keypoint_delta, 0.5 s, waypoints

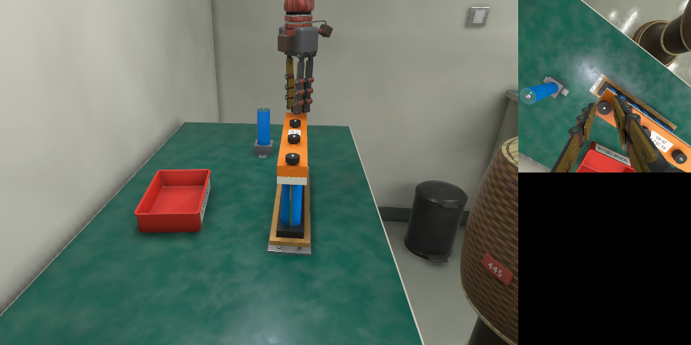R 90 241 860, 1 100 0, 52 0 -85, 34. Base. Camera 444, -1 45 89, 100 1 0

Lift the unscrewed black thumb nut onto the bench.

R500500500533501488467501513 B500500500
